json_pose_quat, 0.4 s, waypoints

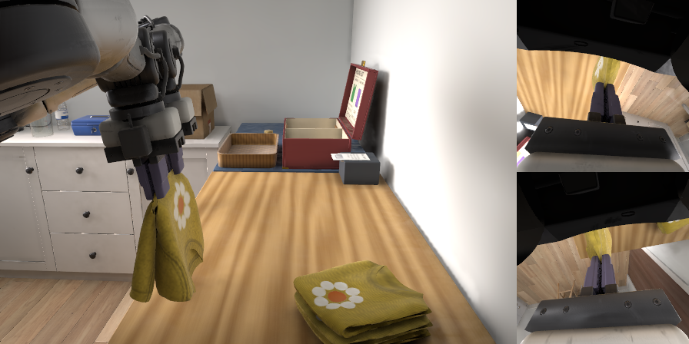R 396 -40 237, 14 -1 -99, 98 -12 14, 3. L 410 65 237, 14 -2 -99, -98 13 -14, 3. Base. Camera 480 -582 427, 10 95 -31, 99 -11 -1
{"right": {"position": [0.396, -0.040, 0.237], "rotation": [0.052, 0.748, 0.660, 0.049], "gripper": 0.003}, "left": {"position": [0.410, 0.065, 0.237], "rotation": [0.048, -0.659, 0.749, -0.053], "gripper": 0.003}, "base": [0.000, 0.000, 0.000]}

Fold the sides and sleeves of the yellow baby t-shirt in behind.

{"right": {"rotation": [0.054, 0.746, 0.662, 0.051], "gripper": 0.000}, "left": {"position": [0.410, 0.066, 0.237], "rotation": [0.051, -0.660, 0.747, -0.054], "gripper": 0.000}, "base": [0.007, 0.035, -0.013]}
